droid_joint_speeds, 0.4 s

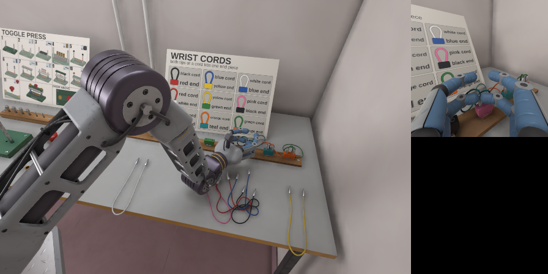R joints -13 50 112 -5 -72 91, 1045 188 75, 95 31 0, 31 -95 1, 19, tips 18 -11 141, 18 24 146, -18 9 131, -18 -9 131. Torso joints 300. Camera 601 -259 622, 38 63 -67, 87 -49 3

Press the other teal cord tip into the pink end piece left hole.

[0.00, 0.05, -0.02, 0.00, -0.03, 0.00, 0.85, 0.000, 0.000, 0.000, 0.000, 0.000, 0.000, 0.000, 0.000, 0.000, 0.000, 0.000, 0.000, 0.000]
